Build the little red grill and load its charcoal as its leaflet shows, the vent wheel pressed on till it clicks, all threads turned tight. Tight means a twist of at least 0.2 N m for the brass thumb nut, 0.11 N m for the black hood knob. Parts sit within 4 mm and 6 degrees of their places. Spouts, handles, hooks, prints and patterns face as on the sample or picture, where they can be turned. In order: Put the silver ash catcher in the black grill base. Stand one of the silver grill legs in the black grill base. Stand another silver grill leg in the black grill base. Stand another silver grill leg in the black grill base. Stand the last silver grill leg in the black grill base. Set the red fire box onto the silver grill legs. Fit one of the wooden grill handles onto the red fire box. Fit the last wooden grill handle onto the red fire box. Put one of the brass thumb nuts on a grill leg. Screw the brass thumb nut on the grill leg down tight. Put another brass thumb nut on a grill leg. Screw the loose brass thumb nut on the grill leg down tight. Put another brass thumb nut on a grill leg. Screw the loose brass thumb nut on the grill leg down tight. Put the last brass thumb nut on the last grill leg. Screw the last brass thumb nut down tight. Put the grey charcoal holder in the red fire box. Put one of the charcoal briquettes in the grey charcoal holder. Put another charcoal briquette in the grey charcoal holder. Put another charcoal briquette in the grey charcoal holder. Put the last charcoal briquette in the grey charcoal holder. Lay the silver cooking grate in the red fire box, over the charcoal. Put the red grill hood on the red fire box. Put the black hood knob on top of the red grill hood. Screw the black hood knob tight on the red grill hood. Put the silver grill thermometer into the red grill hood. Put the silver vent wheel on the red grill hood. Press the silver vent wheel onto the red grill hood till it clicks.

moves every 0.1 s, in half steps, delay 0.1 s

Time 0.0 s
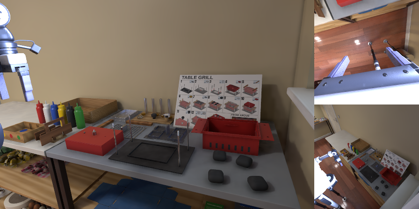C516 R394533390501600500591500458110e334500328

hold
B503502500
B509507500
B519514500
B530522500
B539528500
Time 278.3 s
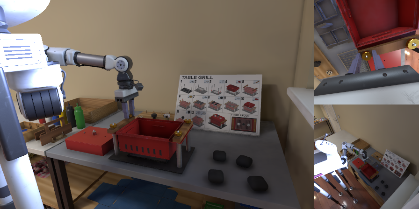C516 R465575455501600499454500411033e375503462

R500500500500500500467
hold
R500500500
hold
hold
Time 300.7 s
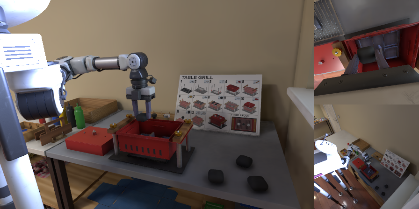C516 R481572441501600500591499458047e396517473

R501538498
R501562498
R502572501
R502568501e504540506
R500554500
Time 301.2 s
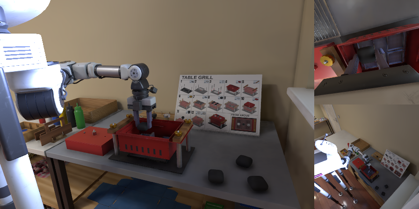C516 R481586441500600499591499458047e397524474

R500538500
R498526499
R500520500
R500516500
R500510500
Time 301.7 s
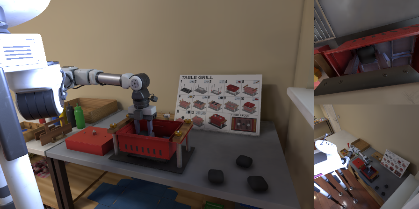C516 R481593441501600500591499458047e397527475

hold
hold
R500502500500500500510
R500502500499500502507
hold
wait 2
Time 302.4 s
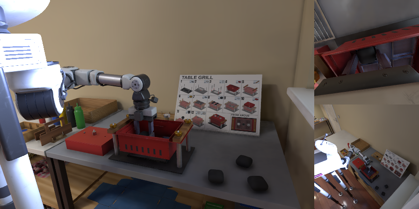C516 R481594441500600499591500458057e398528475

hold
hold
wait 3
R500480500
R503456497
R516428485501498498500
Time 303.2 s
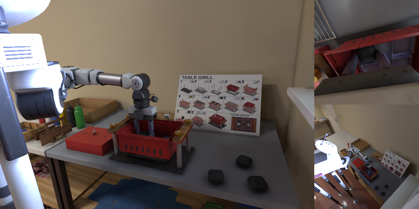C516 R481591441500600499591500458054e398527475

R532416469500496500514
R553420449500494500500
R568434435500494500500
R579450424500494500500
R584462420498494499500
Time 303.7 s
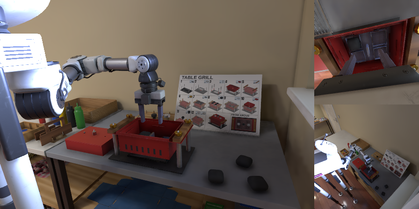C516 R492573430500600500592500462068e411517475

R586472416498496499500
R588478417500496500500
R586480416500494500500
R588482417
R585486418499494497500
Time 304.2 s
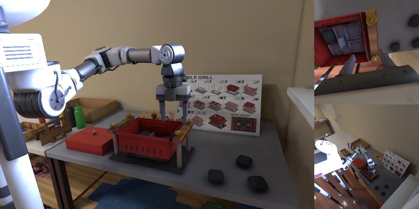C516 R514566409499600500594500466068e442509469

R585492418
R585510418500494500500
R582534421500494500500
R569564434
R555586450499496497500
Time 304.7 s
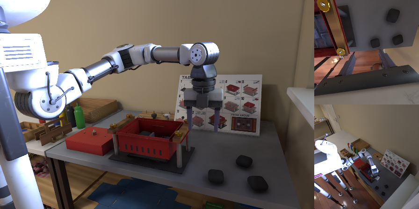C516 R534569389499600500596501471068e469509454

R535598468499496497500
R521598482501494498500
R509578493
R503552497
R500526500
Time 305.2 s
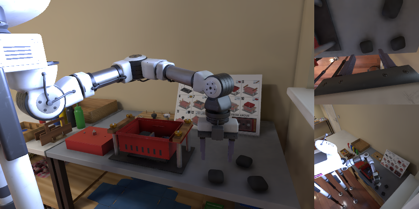C516 R541590382500600500597500474068e479519447

hold
hold
hold
hold
R499514502
R499532502
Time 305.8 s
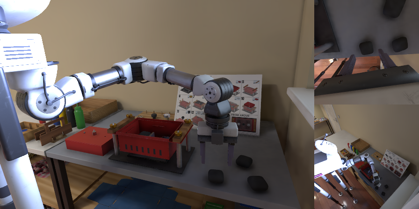C516 R541592382500600500597500474068e480521447

R500550500497500501500
R500554500
R500546500
R500532500
R500516500
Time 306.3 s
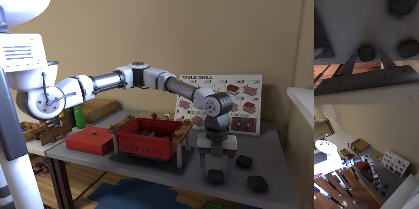C516 R541604383500600498597500474068e480527448

R500506500
hold
R500500500500500500460
R500500500500500500460
R500500500500500500460
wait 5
R500500500500500500460
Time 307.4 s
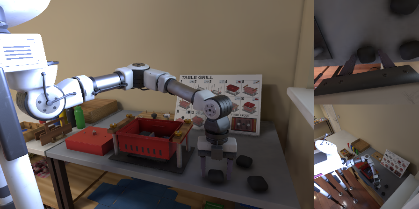C516 R541605382500600498597500474058e480528447

R500500500500500500460
R500500500500500500490
R500500500500500500490
R500500500500500500490
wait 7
R500480500
R500454500
R499422502501502498500
R495402502500504500500
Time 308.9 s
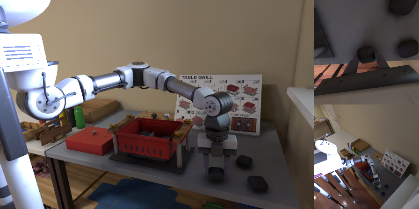C516 R541601383500600498597500474047e480525448

R489388507500504500500
R481386512500506500500
R467388520500506500500
R454396528
R436414541501504503500
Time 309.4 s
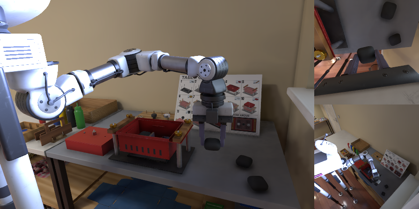C516 R536572386501600498595499470047e471509452

R422436550501506503500
R409466558500506500500
R403492563500506500500
R400514564
R400522564501506503500
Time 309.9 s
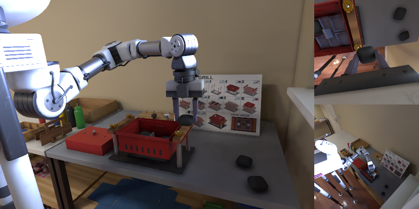C516 R518561398501600499594499466047e454505462

R400528564
R400528564499506502500
R400528564499506502500
R401526562500506500500
R407524558502504501500
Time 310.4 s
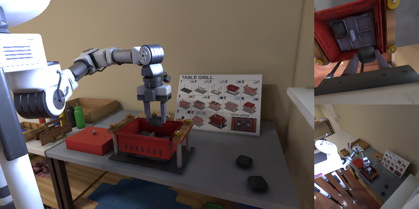C516 R490568415500600499592499461047e418513474

R418522551500504500500
R439516539
R458512527499502502500
R478506513
hold
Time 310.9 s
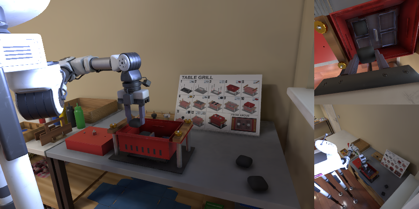C516 R475572425501600499591499459047e398518474

hold
hold
hold
R502516501
R502536501
R500560500501500498500
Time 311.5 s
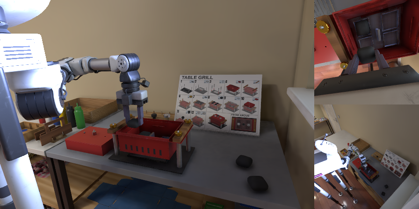C516 R474573426500600499591500458047e397518474

R500572500
R500568500e501538504
R502554501e508534503
R500538500
R500526500
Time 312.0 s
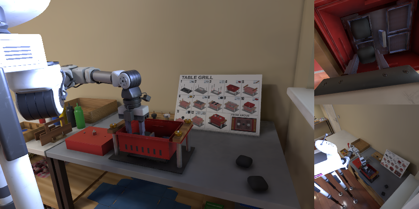C516 R474588426501600499591499458047e398527475

R500520500
R500516500
R500510500
hold
hold
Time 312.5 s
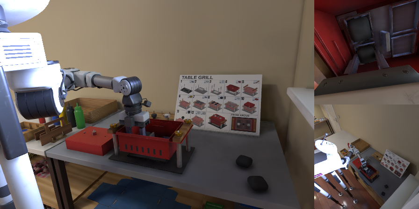C516 R474593426501600499591499458047e398529475

R500502500500500500510
R500502500500500500507
hold
hold
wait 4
R500478500500502500500
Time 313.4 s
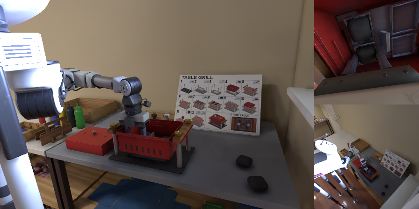C516 R474593426501600499591499458054e398529475

R503454499
R514424497500504500500
R529408491500506500514
R556408486500508500500
R580422478500510500500
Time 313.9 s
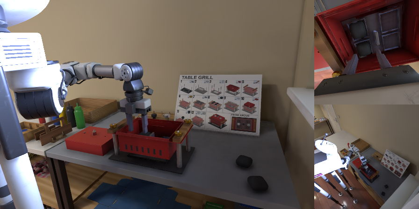C516 R478578425501600499589499455054e401522475

R603446474500510500500
R612468473500508500500
R617488472500508500500
R619498471500508500500
R619504471500508500500
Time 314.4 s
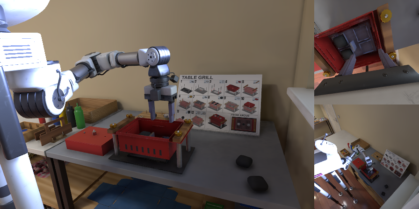C516 R504568418500600499586499449068e429514473

R619508471500508500500
R619508471501508498500
R621508472501510498500
R620508474501510498500
R618510473501508498500
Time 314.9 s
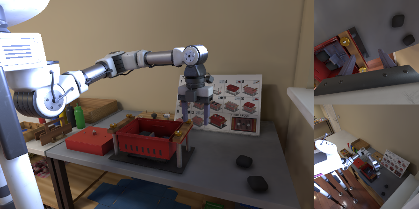C516 R537569410500600499581500442068e462515461

R617518472501508498500
R617528472500508500500
R611546475500510500500
R600560477501508498500
R576578485501508498500
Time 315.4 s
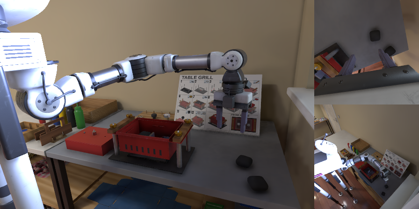C516 R562575403499600499577500436068e480519446

R552586491501508498500
R529576498
R513554500
R504526501
hold
